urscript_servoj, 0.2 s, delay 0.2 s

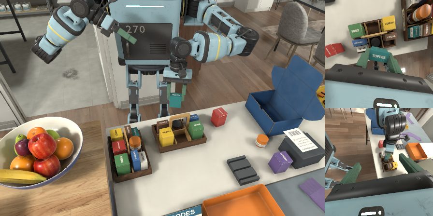R joints 73 35 -35 129 -86 78 -29, 351 -43 394, 8 81 -58, 91 18 38, 110. L joints 88 37 -79 113 -112 90 65, 461 137 190, 25 -4 -97, -14 -99 0, 48. Torso joints 500. Base. Camera 1174 62 786, -73 2 -68, 1 100 1
servoj([1.2663, 0.6187, -0.6182, 2.2503, -1.5042, 1.3656, -0.5040]) # right
rq_move(0) # right
servoj([1.5366, 0.6487, -1.3790, 1.9648, -1.9634, 1.5763, 1.1368]) # left
rq_move(143) # left
set_torso([0.500])
set_base([0.000, 0.000, 0.0000])

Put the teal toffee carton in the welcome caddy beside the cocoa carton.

servoj([1.4887, 0.4470, -1.4194, 1.8127, -2.0800, 1.6306, 1.4666]) # left
rq_move(166) # left
set_base([0.000, 0.000, -0.0001])
